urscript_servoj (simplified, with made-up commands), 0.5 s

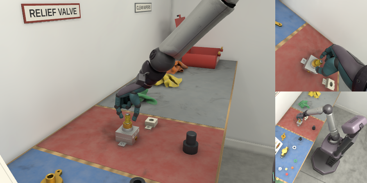R joints 14 34 6 103 39 10 -52, 603 -44 92, 0 0 -100, 99 10 0, 20, tips 15 22 124, 15 71 126, 6 43 73, -10 42 63, -22 40 57. Torso joints 699. Camera 201 579 461, 47 -81 -35, -86 -50 0
servoj([0.2502, 0.5962, 0.1114, 1.7922, 0.6726, 0.1679, -0.9099])
rq_move(202)
set_thumb([0.015, 0.022, 0.124])
set_index([0.015, 0.071, 0.126])
set_middle([0.006, 0.043, 0.073])
set_ring([-0.010, 0.042, 0.063])
set_little([-0.022, 0.040, 0.057])
set_torso([0.699])

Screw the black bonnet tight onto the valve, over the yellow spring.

servoj([0.1997, 0.5454, 0.0462, 1.7876, 0.6500, 0.2273, -0.8610])
rq_move(203)
set_thumb([0.015, 0.023, 0.124])
set_middle([0.006, 0.043, 0.074])
set_ring([-0.010, 0.040, 0.066])
set_little([-0.021, 0.040, 0.059])
